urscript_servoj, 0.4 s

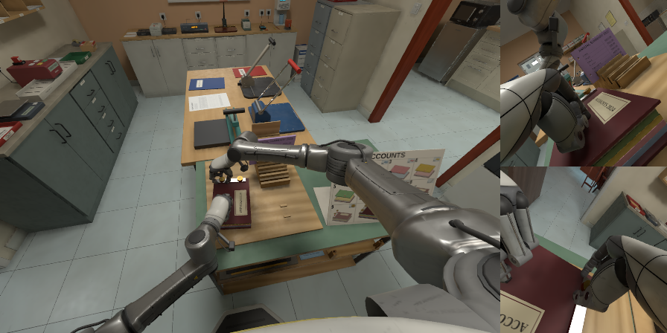R joints 59 27 -72 79 83 -45 -27, 651 21 940, -2 0 -100, 16 99 0, 14, tips 15 30 133, 17 75 135, 7 47 76, -11 44 67. L joints 8 22 -56 98 -49 -35 75, 536 -3 928, 53 -24 -81, -74 33 -58, 0, tips 22 -48 87, 18 -54 135, 7 -47 80, -11 -43 71. Torso joints 906. Base. Head -10 48. Camera 128 -13 1603, 66 -12 -74, -17 -98 0
servoj([1.0284, 0.4762, -1.2493, 1.3734, 1.4407, -0.7913, -0.4650]) # right
rq_move(220) # right
set_thumb([0.015, 0.030, 0.133]) # right
set_index([0.017, 0.075, 0.135]) # right
set_middle([0.007, 0.047, 0.076]) # right
set_ring([-0.011, 0.044, 0.067]) # right
servoj([0.1421, 0.3795, -0.9794, 1.7082, -0.8520, -0.6052, 1.3005]) # left
rq_move(255) # left
set_thumb([0.022, -0.048, 0.087]) # left
set_index([0.018, -0.054, 0.135]) # left
set_middle([0.007, -0.047, 0.080]) # left
set_ring([-0.011, -0.043, 0.071]) # left
set_torso([0.906])
set_base([0.000, 0.000, 0.0000])
set_head([-0.1740, 0.8371])

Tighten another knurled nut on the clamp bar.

servoj([1.0504, 0.4961, -1.2352, 1.3983, 1.4468, -0.8120, -0.4664]) # right
rq_move(201) # right
set_thumb([0.014, 0.024, 0.135]) # right
set_index([0.016, 0.075, 0.136]) # right
set_middle([0.007, 0.047, 0.080]) # right
set_ring([-0.011, 0.044, 0.071]) # right
servoj([0.1412, 0.3789, -0.9827, 1.7008, -0.8492, -0.6050, 1.2997]) # left
set_thumb([0.023, -0.047, 0.087]) # left
set_index([0.019, -0.042, 0.130]) # left
set_base([0.000, 0.000, -0.0002])
set_head([-0.1764, 0.8366])
